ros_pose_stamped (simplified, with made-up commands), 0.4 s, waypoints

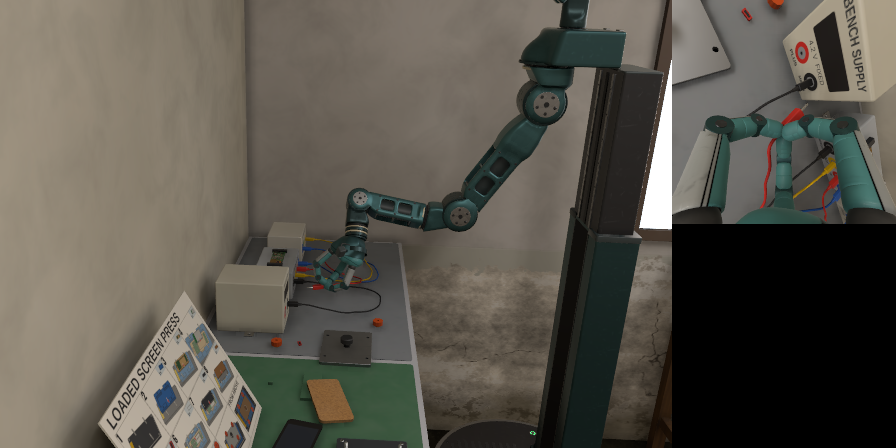R 603 85 84, 54 16 -82, 60 -76 25, 1, tips 0 -10 136, 6 3 134, -9 5 137. Base. Camera 489 1625 791, 5 -94 -33, -100 -6 3
pose: {position: {x: 0.6028, y: 0.0855, z: 0.0844}, orientation: {x: 0.890, y: 0.346, z: 0.295, w: 0.024}}
gripper: {position: 0.0014}
thumb: {thumb_x: 0.0000, thumb_y: -0.0101, thumb_z: 0.1364}
index: {index_x: 0.0057, index_y: 0.0033, index_z: 0.1338}
middle: {middle_x: -0.0090, middle_y: 0.0052, middle_z: 0.1366}
base: {forward: 0.0000, left: 0.0000, turn_left: 0.000}

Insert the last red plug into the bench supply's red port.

pose: {position: {x: 0.6224, y: 0.1523, z: 0.0530}, orientation: {x: 0.920, y: 0.242, z: 0.301, w: 0.059}}
gripper: {position: 0.0000}
thumb: {thumb_x: 0.0000, thumb_y: -0.0030, thumb_z: 0.1315}
index: {index_x: 0.0005, index_y: 0.0002, index_z: 0.1298}
middle: {middle_x: 0.0001, middle_y: 0.0002, middle_z: 0.1296}
